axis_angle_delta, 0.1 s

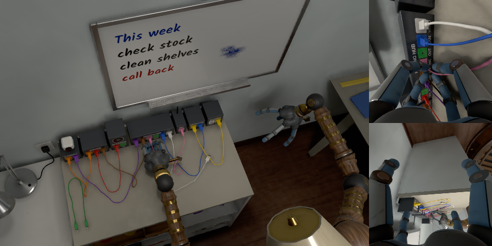R 743 -405 94, 9 49 -86, -59 73 36, 195, tips 0 -110 179, 109 0 179, 0 109 179, -109 0 179. L 836 226 42, 89 1 -46, -32 -71 -63, 19, tips 0 20 177, 18 0 176, 0 -18 175, -17 0 175. Base. Camera 66 357 1755, 44 -17 -88, -29 -96 4

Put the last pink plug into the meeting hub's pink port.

right position: 0.0 0.0 0.0; thumb: 0.0 0.0 0.0; middle: 0.0 0.0 0.0; ring: 0.0 0.0 0.0
left position: 0.0 -0.1 0.0; rotation: -0.20 -0.91 -0.37 0.7; gripper: 2.9; thumb: 0.0 0.4 0.3; index: 0.6 0.1 0.3; middle: -0.1 -0.6 0.3; ring: -0.7 0.0 0.3
base: 0.0 0.0 0.0
